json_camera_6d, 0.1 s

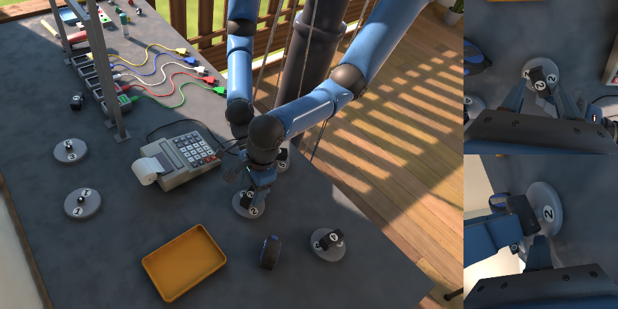R 88 98 938, 29 96 1, -33 9 94, 0. L 52 93 881, -9 63 77, -43 -72 54, 54. Base. Camera 1678, 9 -62 -78
{"right": {"position": [0.088, 0.098, 0.938], "rotation": [-0.897, 0.279, -0.343, -0.330, 0.095, 0.939], "gripper": 0.000}, "left": {"position": [0.052, 0.093, 0.881], "rotation": [-0.897, 0.288, -0.335, -0.433, -0.724, 0.537], "gripper": 0.054}, "base": [0.000, 0.000, 0.000]}

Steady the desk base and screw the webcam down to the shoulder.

{"right": {"position": [0.088, 0.106, 0.946], "rotation": [-0.896, 0.290, -0.337, -0.331, 0.071, 0.941], "gripper": 0.000}, "left": {"position": [0.050, 0.107, 0.895], "rotation": [-0.851, 0.356, -0.385, -0.517, -0.693, 0.503], "gripper": 0.014}, "base": [0.000, 0.000, 0.000]}
